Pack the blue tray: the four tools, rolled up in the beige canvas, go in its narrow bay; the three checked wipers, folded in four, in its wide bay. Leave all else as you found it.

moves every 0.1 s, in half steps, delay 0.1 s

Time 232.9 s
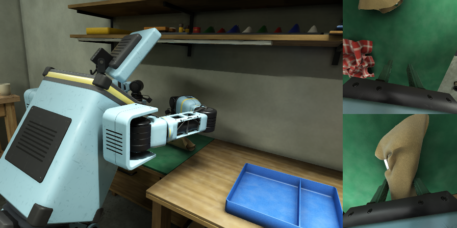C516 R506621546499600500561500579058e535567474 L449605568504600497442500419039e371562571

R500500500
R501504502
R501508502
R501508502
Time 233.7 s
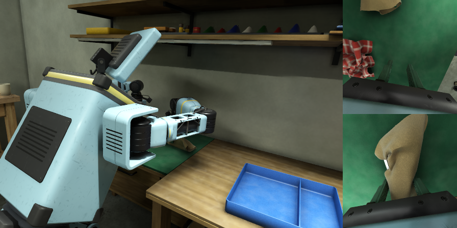C516 R507624547499600500561500579058e535569475 L449605568504600497442500419039e371562571

R501508502
R501510502
R501510502
R501510502
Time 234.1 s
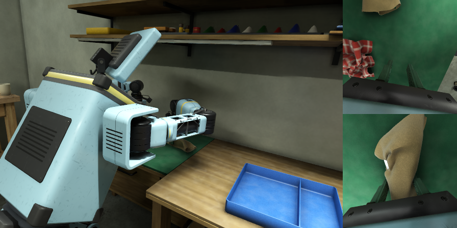C516 R507626547499600500561500579058e535570475 L449605568504600497442500419039e371562571

R501510502
hold
R498504501499500498500
hold
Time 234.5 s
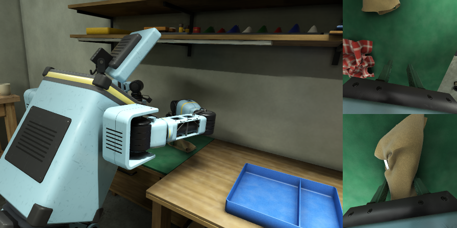C516 R507627548499600500561500580058e535571475 L449605568504600497442500419039e371562571

hold
R500504500500500500500
hold
R500498500
hold
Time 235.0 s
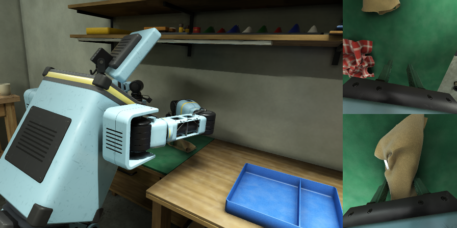C516 R507627548499600500560500580058e535571475 L449605568504600497442500419039e371562571

hold
hold
R500498500
hold
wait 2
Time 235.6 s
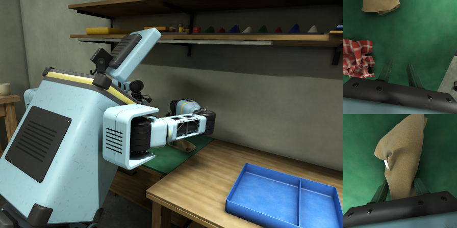C516 R507627548499600500560500580058e535571475 L449605568504600497442500419039e371562571

hold
R500500500500500500514
hold
R500500500500500500504
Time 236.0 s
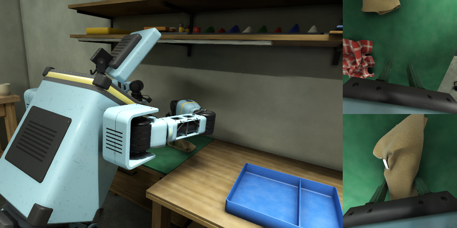C516 R507627548499600500560500580072e535571475 L449605568504600497442500419039e371562571

hold
hold
hold
hold
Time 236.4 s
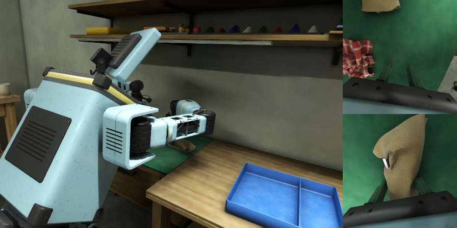C516 R507627548500600500561500580067e535571475 L449605568504600497442500419039e371562571

hold
hold
hold
hold
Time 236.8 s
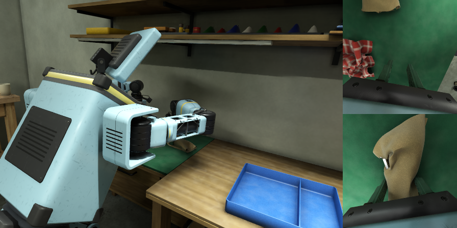C516 R507627548500600500560500580067e535571475 L449605568504600497442500419039e371562571

hold
hold
hold
hold
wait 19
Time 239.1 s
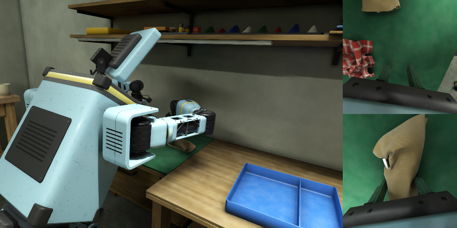C516 R507627548500600500560500580067e535571475 L449605568504600497442500419039e371562571

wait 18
R500500500500500500510
hold
hold
hold
